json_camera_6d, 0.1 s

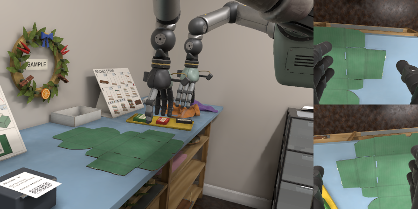R 133 -12 1207, -8 98 18, -38 13 -92, 126, tips 0 -75 145, 23 74 147, 0 74 147, -23 74 147. L -1 31 898, -9 98 19, -39 14 -91, 98, tips 0 58 146, 23 -58 147, 0 -58 147, -23 -58 147. Base. Camera 391, 8 -98 -18
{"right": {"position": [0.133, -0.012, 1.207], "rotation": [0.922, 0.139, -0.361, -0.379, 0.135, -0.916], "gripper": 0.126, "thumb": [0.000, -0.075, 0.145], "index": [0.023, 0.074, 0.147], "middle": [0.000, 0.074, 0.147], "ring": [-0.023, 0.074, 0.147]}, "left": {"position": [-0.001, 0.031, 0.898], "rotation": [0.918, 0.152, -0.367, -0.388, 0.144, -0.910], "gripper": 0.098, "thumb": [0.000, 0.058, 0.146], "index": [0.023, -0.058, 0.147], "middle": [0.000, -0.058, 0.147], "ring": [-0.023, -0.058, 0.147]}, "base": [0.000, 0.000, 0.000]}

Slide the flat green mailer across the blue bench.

{"right": {"position": [0.133, -0.012, 1.208], "rotation": [0.922, 0.139, -0.361, -0.379, 0.134, -0.916], "gripper": 0.126, "thumb": [0.000, -0.075, 0.145], "index": [0.023, 0.074, 0.147], "middle": [0.000, 0.074, 0.147], "ring": [-0.023, 0.074, 0.147]}, "left": {"position": [-0.001, 0.031, 0.898], "rotation": [0.916, 0.151, -0.371, -0.392, 0.143, -0.909], "gripper": 0.106, "thumb": [0.000, 0.062, 0.145], "index": [0.023, -0.061, 0.147], "middle": [0.000, -0.061, 0.147], "ring": [-0.023, -0.061, 0.147]}, "base": [0.000, 0.000, 0.000]}
